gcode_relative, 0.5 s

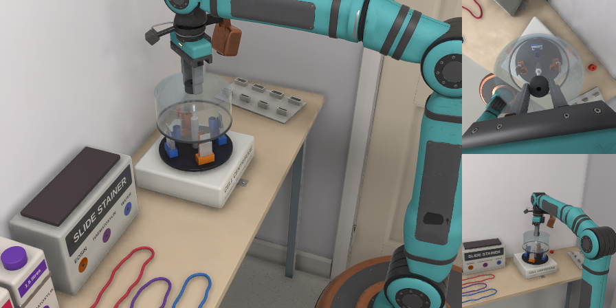R 629 -130 256, 0 0 -100, 66 -75 0, 37. Camera 343 1014 943, 14 -79 -60, -99 -17 0

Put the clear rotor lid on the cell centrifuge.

G91 G1 X1.0 Y0.3 Z-15.3 A0.0 B0.0 C0.0 S26.7
